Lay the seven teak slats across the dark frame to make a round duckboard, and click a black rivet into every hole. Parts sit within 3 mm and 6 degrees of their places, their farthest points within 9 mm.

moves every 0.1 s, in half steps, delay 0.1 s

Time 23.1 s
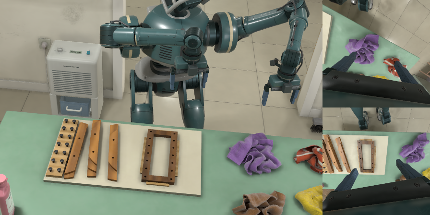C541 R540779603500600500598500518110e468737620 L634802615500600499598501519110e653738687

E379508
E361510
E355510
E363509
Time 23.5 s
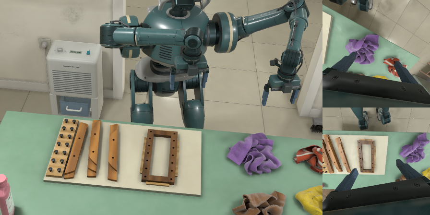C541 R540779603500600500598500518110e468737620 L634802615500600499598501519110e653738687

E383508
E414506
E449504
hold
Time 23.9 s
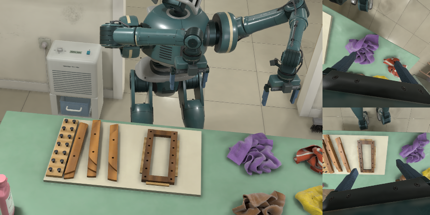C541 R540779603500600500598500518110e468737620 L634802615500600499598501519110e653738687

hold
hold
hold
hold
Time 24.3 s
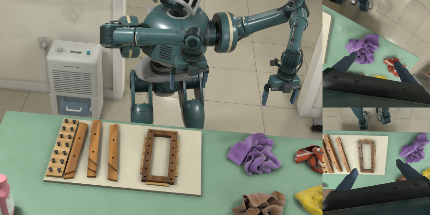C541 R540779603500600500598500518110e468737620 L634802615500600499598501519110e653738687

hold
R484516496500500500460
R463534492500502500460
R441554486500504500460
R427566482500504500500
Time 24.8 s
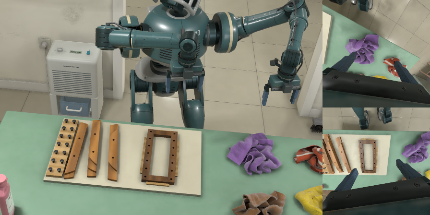C541 R533785602500600500599500516106e461740619 L634802615500600499598501519110e653738687

R420572482500504500460
R418574483500504500460e424538509
R418574483501504502460e427538515
R420574482501504502467e433540516
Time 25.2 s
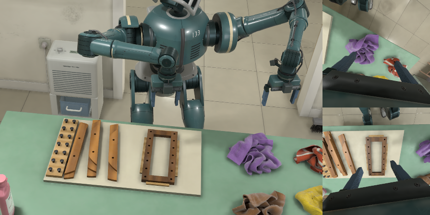C541 R515801598500600500599500513070e444749621 L634802615500600499598501519110e653738687

R419574480500504500500
R417574481500504500500
R418574483500506500500
R420574482
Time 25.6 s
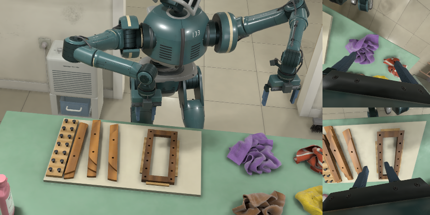C541 R498818594501600500600499510046e430759626 L634802615500600499598501519110e653738687

R419574480500504500500
R419574480500504500500e456534532
R420572482501506502500
R425568483
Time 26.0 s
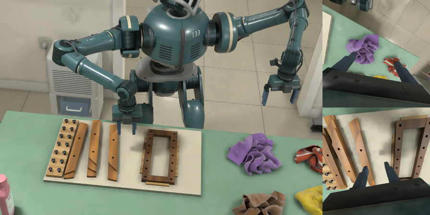C541 R480834590500600501600499506046e420768633 L634802615500600499598501519110e653738687

R444552487498502501500
R463534492498502501500
R482516497
hold
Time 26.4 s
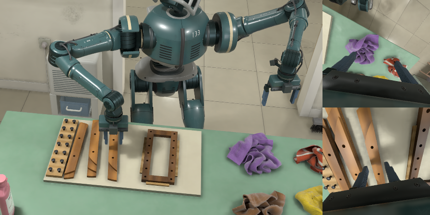C541 R471842588500600500600500505046e417772636 L634802615500600499598501519110e653738687

hold
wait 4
R502522499
R503540501499500498500
R501540502
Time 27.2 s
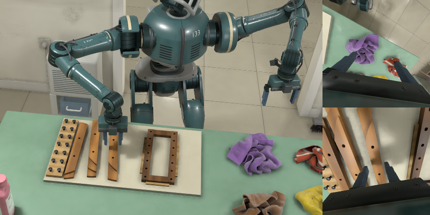C541 R471845588500600500600500505046e417773636 L634802615500600499598501519110e653738687

R501526502
R500516500
R500512500
hold
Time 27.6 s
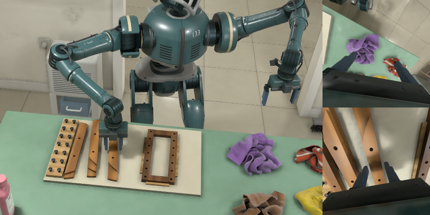C541 R472851588501600500600500505046e417774635 L634802615500600499598501519110e653738687

R500502500
R500500500500500500476
hold
hold
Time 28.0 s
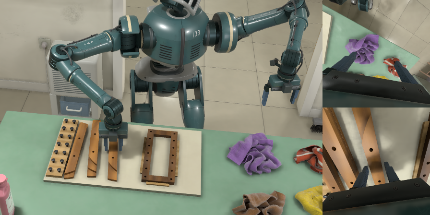C541 R472851588500600500600500505037e417774635 L634802615500600499598501519110e653738687

hold
hold
hold
R500484500
R500468500500502500500
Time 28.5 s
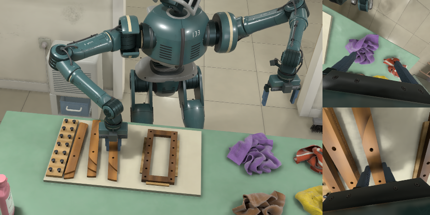C541 R472851588500600500600500505034e417774635 L634802615500600499598501519110e653738687

R505458504500510500500
R514458508500520500500e501480502
R525472511500530500500
R533488518500536500500
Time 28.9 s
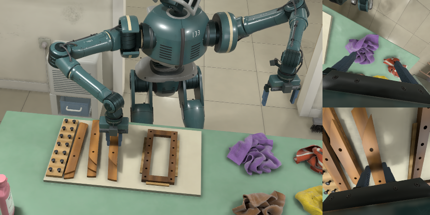C541 R474842589501600499600499494034e417771635 L634802615500600499598500519110e653738687

R538498522500536500500
R541500522502536499500
R541500522502538499500
R538500522500538500500
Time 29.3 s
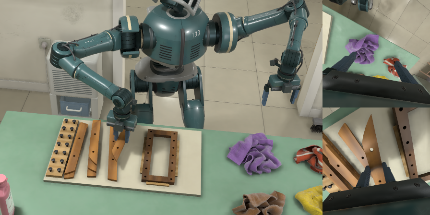C541 R482842594501600500594500467034e420770632 L634802615500600499598500519110e653738687

R538500522500536500500
R540500521500536500500
R540500521500538500500
R539500523499538498500e526490480
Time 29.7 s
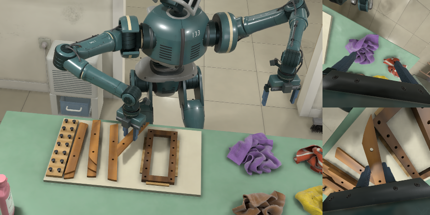C541 R490842598500600500582500442034e425770628 L634802615500600499598500519110e653738687

R539500523499538498500
R538500522500536500500
R540500521502536499500
R540500521502538499500
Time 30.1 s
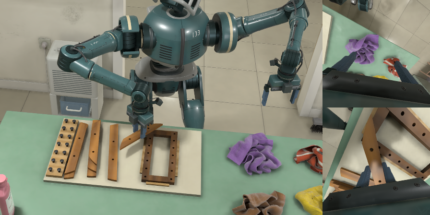C541 R499842603500600499563499422034e430768623 L634802615500600499598500519110e653738687

R539500523500538500500
R539500523500536500500
R540498521500536500500
R540498521500538500500
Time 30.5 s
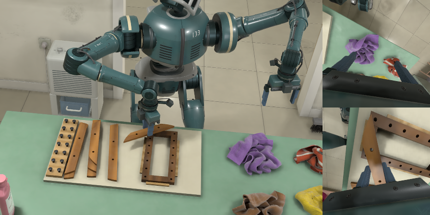C541 R508842608500600500539500408034e437767619 L634802615500600499598500519110e653738687

R538500522500538500500e536490482
R538500522499538498500
R540502521499538498500
R537506520500536500500
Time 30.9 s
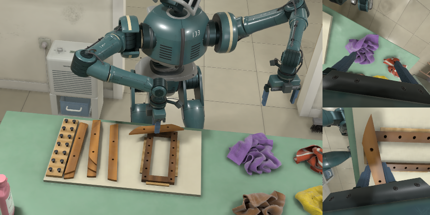C541 R516842613500600499511499401034e445766615 L634802615500600499598500519110e653738687

R528512516500528500500
R518518510500518500500
R507514505
hold
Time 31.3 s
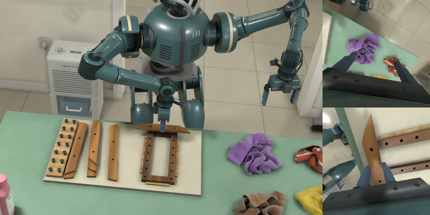C541 R521845616500600500493500400034e450768612 L634802615500600499598500519110e653738687

R500500500
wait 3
R500500500500502500500
hold
hold
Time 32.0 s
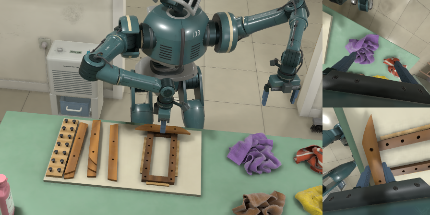C541 R521845616500600499492499400034e450768612 L634802615500600499598501519110e653738687

R500506500
R499514498502500499500
R499516498
R499514498
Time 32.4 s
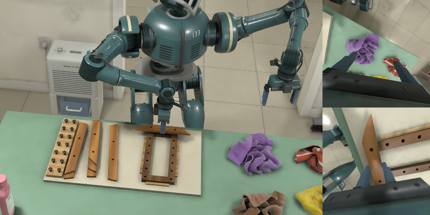C541 R521847615500600500492500400034e450769612 L634802615500600499598501519110e653738687

R500510500
R500506500
R500504500
R500502500500500500510
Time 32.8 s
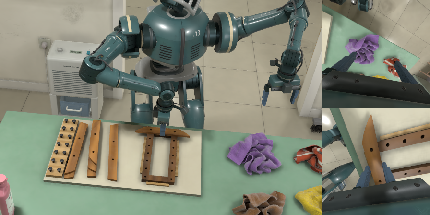C541 R521849615500600500492500400034e451770612 L634802615500600499598501519110e653738687

R500500500500500500507
hold
hold
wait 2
R500480500500510500500
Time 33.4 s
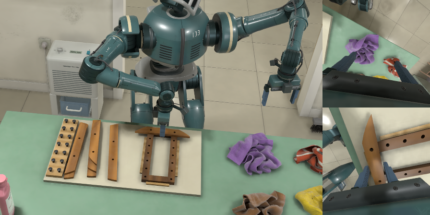C541 R521849615500600500492500400041e451770612 L634802615500600499598501519110e653738687

R497460499500520500505
R477460493500528500500e474474515
R454472485500536500500
R440486480500538500500
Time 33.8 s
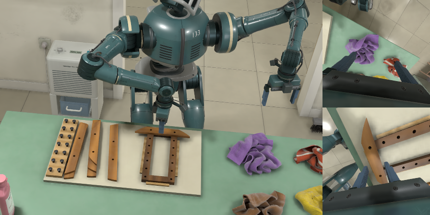C541 R518842614501600500476500403046e444766615 L634802615500600499598501519110e653738687

R434496478501538502500
R431500478501538502500
R431500478500538500500
R431500478500538500500
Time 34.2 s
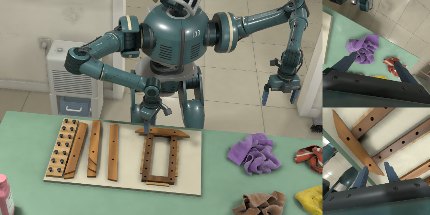C541 R504841610500600500449501414046e431767623 L634802615500600499598501519110e653738687

R431500478500538500500
R433500477500538500500e455502542
R433500477501538502500
R433500477501538502500
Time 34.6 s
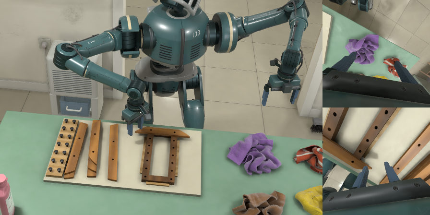C541 R489841605501600500427501432046e420769633 L634802615500600499598501519110e653738687

R431500478498536501500
R431500478498536501500
R431500478500538500500
R431500478500538500500
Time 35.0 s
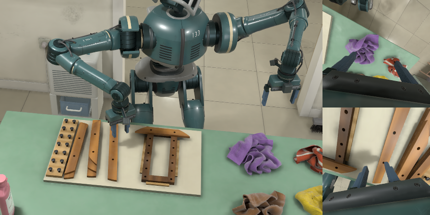C541 R474841600501600500411501455046e412772642 L634802615500600499598501519110e653738687

R431500478501538502500
R433500477501538502500
R436500477498536501500
R446500483498530501500
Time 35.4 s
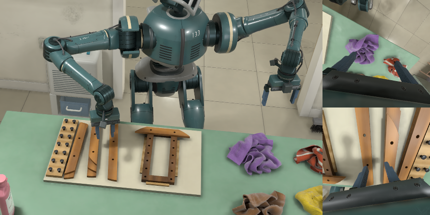C541 R459841595501600500402501483046e408774649 L634802615500600499598501519110e653738687

R458500488500522500500
R477500493501512502500
hold
hold
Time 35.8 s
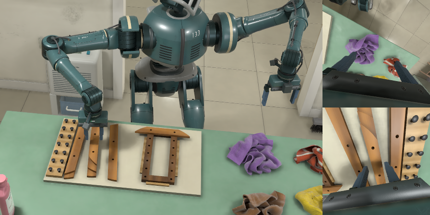C541 R452841593500600500400500497046e407775651 L634802615500600499598501519110e653738687

hold
hold
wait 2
R500516500499500498500
R500530500e502500496
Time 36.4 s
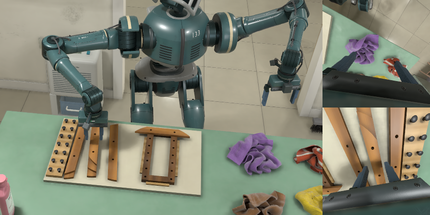C541 R452842593500600500400500496046e407775651 L634802615500600499598501519110e653738687

R498532501e502496496
R500524500
R501516502
R500510500
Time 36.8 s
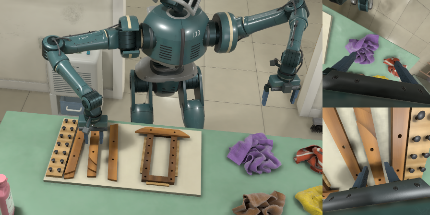C541 R452848593501600500400501496046e407775650 L634802615500600499598500519110e653738687

R500506500
R500504500
hold
hold
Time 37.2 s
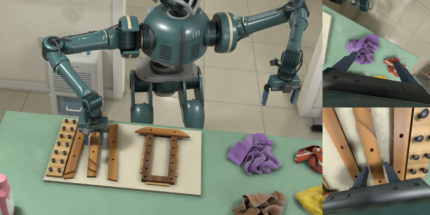C541 R452849593501600500400501496046e407775650 L634802615500600499598501519110e653738687

R500500500500500500476
hold
hold
hold
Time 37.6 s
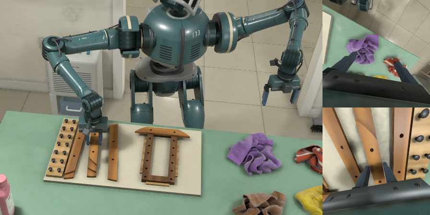C541 R452849593501600500400501496035e407775650 L634802615500600499598501519110e653738687

hold
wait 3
R500484500
R503468498500498500500
R521466488500484500500
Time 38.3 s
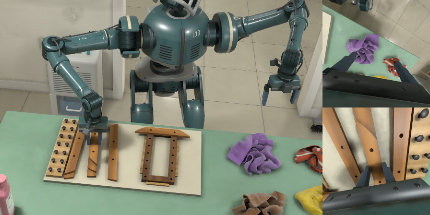C541 R452847593501600500400501496034e407775651 L634802615500600499598501519110e653738687

R540472477500470500500
R552484467500464500500
R558496464500464500500
R560500465500462500500
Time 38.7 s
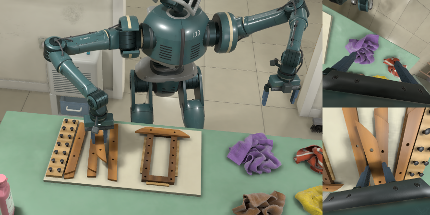C541 R461842588501600500403501475034e413772641 L634802615500600499598500519110e653738687

R560500465499462498500
R560500465499464498500
R559500466500464500500
R559500463498462501500
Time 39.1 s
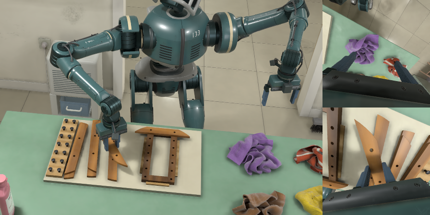C541 R474842580501600500414501449034e423770629 L634802615500600499598500519110e653738687

R559500463497462499500
R560498465499464498500e553490460
R559498466500464500500e557494459
R559498463500464500500e560502460
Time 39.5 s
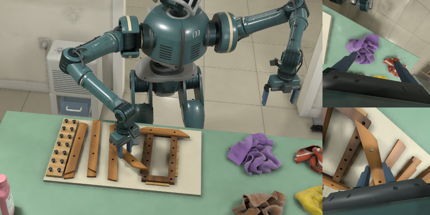C541 R487842572501600500432501427034e435769620 L634802615500600499598500519110e653738687

R560502465500462500500e559506466
R560500465499462498500
R559500466500464500500
R558498464498464501500
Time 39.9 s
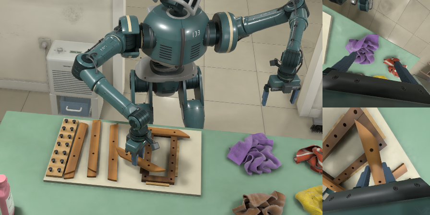C541 R500842564501600501455501411034e448771613 L634802615500600499598500519110e653738687

R559500463497462499500
R558500464499462498500
R557504467500466500500
R543512475500474500500
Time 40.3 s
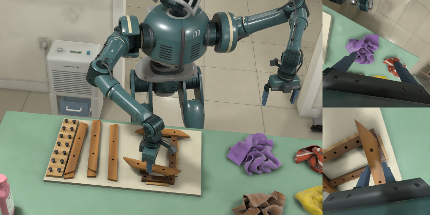C541 R512842556501600501481501402034e463774608 L634802615500600499598500519110e653738687

R526520485500484500500
R510514494497492499500
hold
R500500500500500500500
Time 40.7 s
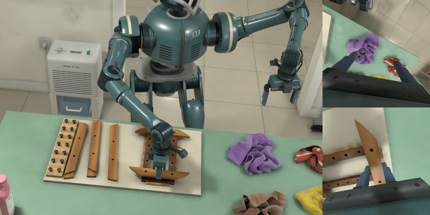C541 R517845553501600500492500400034e468776607 L634802615500600499598500519110e653738687

R497500499
hold
hold
hold
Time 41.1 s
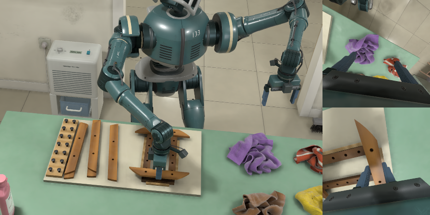C541 R517845553501600500492500400034e468776607 L634802615500600499598501519110e653738687

R499508498
R499514498
R499518498498498501500
R499514498
R500510500
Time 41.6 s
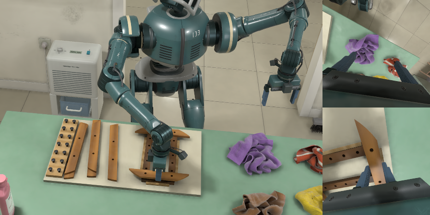C541 R517848553500600500493500400034e468778607 L634802615500600499598501519110e653738687

R500506500
hold
R500502500500500500510
R500500500500500500507
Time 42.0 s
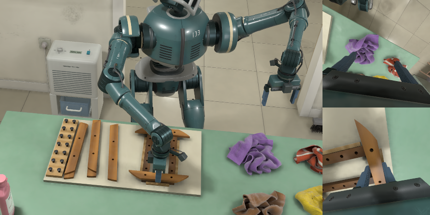C541 R517850553500600500493500400034e468778607 L634802615500600499598501519110e653738687

hold
hold
hold
hold
R497480502500490500500
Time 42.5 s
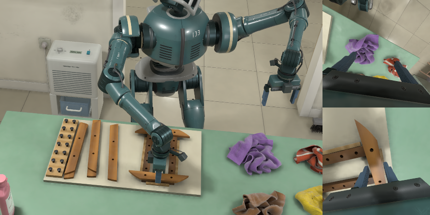C541 R517850553500600500493500400041e468778607 L634802615500600499598501519110e653738687

R490464506500478500505
R472468516500468500500
R455486526500462500500
R445496532500460500500
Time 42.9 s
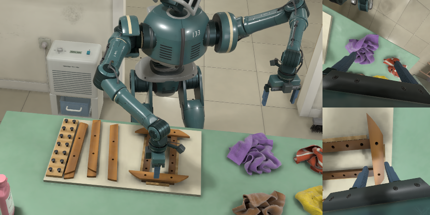C541 R511844556500600499515499401046e460774609 L634802615500600499598501519110e653738687

R444498535501460502500
R444500535503462501500
R443500533502462499500
R445500532500462500500e442490527
